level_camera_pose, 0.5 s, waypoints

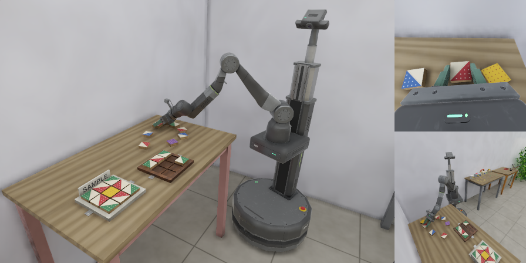R -246 630 1445, -76 57 31, 38 0 93, 49. Base. Camera 666, 0 43 90, 100 -1 0
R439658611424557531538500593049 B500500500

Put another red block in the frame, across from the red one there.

R445647591423562513516498599039
